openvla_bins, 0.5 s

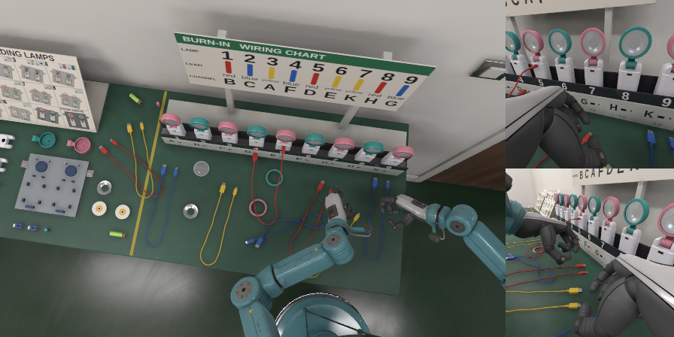R 412 154 1261, -54 49 68, -50 -84 20, 11, tips 18 28 106, 17 66 108, 6 43 74. L 295 100 1273, 53 -11 84, 50 84 -21, 12, tips 17 -28 106, 17 -66 108, 7 -44 74. Base. Camera 1357, 1 -24 -97

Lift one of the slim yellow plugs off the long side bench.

128 128 128 128 128 128 30 128 128 128 128 128 128 128 128 128 128 128 128 128 128 128 32 128 128 128 128 128 128 128 128 128 126 103 154
